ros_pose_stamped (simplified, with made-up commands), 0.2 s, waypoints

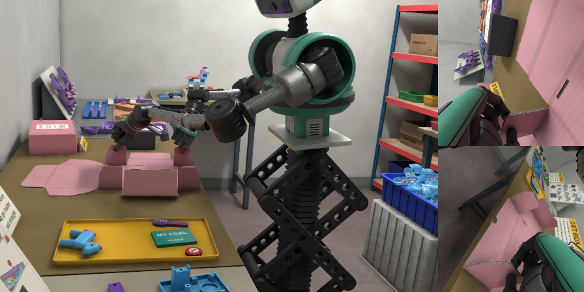R 376 -132 55, 38 -3 -93, 7 100 0, 0, tips 17 38 106, 19 52 108, 7 44 65, -10 41 57, -22 41 52. L 602 -154 55, 63 -6 -77, 8 100 -1, 0, tips 18 -37 106, 20 -51 108, 7 -45 63, -10 -41 57, -22 -41 52. Base. Camera 545 1435 495, -18 -95 -25, -98 17 6
right_pose: {position: {x: 0.3756, y: -0.1318, z: 0.0548}, orientation: {x: 0.036, y: 0.981, z: -0.009, w: 0.192}}
right_gripper: {position: 0.0000}
right_thumb: {thumb_x: 0.0171, thumb_y: 0.0378, thumb_z: 0.1057}
right_index: {index_x: 0.0191, index_y: 0.0516, index_z: 0.1081}
right_middle: {middle_x: 0.0068, middle_y: 0.0435, middle_z: 0.0646}
right_ring: {ring_x: -0.0096, ring_y: 0.0409, ring_z: 0.0573}
right_little: {little_x: -0.0216, little_y: 0.0410, little_z: 0.0523}
left_pose: {position: {x: 0.6020, y: -0.1543, z: 0.0546}, orientation: {x: 0.037, y: 0.941, z: -0.019, w: 0.337}}
left_gripper: {position: 0.0000}
left_thumb: {thumb_x: 0.0180, thumb_y: -0.0372, thumb_z: 0.1059}
left_index: {index_x: 0.0197, index_y: -0.0511, index_z: 0.1075}
left_middle: {middle_x: 0.0065, middle_y: -0.0446, middle_z: 0.0632}
left_ring: {ring_x: -0.0095, ring_y: -0.0408, ring_z: 0.0568}
left_little: {little_x: -0.0216, little_y: -0.0413, little_z: 0.0516}
base: {forward: 0.0000, left: 0.0000, turn_left: 0.000}

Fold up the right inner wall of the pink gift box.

right_pose: {position: {x: 0.3834, y: -0.1163, z: 0.0546}, orientation: {x: 0.019, y: 0.981, z: -0.005, w: 0.192}}
right_thumb: {thumb_x: 0.0194, thumb_y: 0.0536, thumb_z: 0.0965}
right_index: {index_x: 0.0224, index_y: 0.0374, index_z: 0.0972}
right_middle: {middle_x: 0.0068, middle_y: 0.0445, middle_z: 0.0628}
right_ring: {ring_x: -0.0101, ring_y: 0.0415, ring_z: 0.0567}
right_little: {little_x: -0.0214, little_y: 0.0415, little_z: 0.0513}
left_pose: {position: {x: 0.6108, y: -0.1301, z: 0.0531}, orientation: {x: 0.020, y: 0.941, z: -0.013, w: 0.337}}
left_thumb: {thumb_x: 0.0200, thumb_y: -0.0527, thumb_z: 0.0964}
left_index: {index_x: 0.0226, index_y: -0.0366, index_z: 0.0970}
left_middle: {middle_x: 0.0065, middle_y: -0.0445, middle_z: 0.0632}
left_ring: {ring_x: -0.0101, ring_y: -0.0424, ring_z: 0.0560}
left_little: {little_x: -0.0213, little_y: -0.0411, little_z: 0.0518}
base: {forward: 0.0000, left: -0.0001, turn_left: 0.000}
